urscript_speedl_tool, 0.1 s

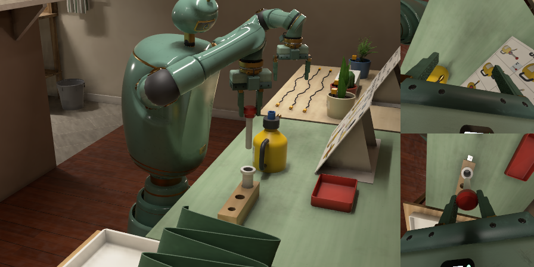R 139 449 1322, 1 100 2, 99 -1 13, 38. L 346 478 1822, 1 100 2, 100 -1 6, 110. Base. Camera 743, 0 36 93, 100 1 0

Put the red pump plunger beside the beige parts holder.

speedl(in_tool([-0.199, -0.108, 0.059, 0.00, 0.00, 0.00]), a=5) # right
rq_move(192) # right
speedl(in_tool([0.000, 0.000, 0.000, 0.00, 0.00, 0.00]), a=5) # left
rq_move(0) # left
set_base([0.000, 0.000, 0.00])
